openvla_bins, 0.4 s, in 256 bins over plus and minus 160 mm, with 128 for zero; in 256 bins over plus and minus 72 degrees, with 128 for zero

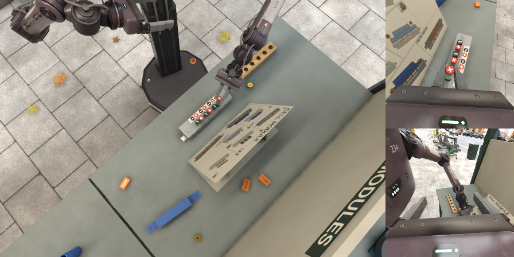R -93 -343 716, 86 -29 41, 45 81 -37, 110. L 119 -135 1093, -39 76 52, -85 -52 13, 19. Base. Camera 1976, 0 -25 -97

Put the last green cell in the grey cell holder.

128 127 128 128 128 128 255 127 131 137 127 128 128 1 128 128 128
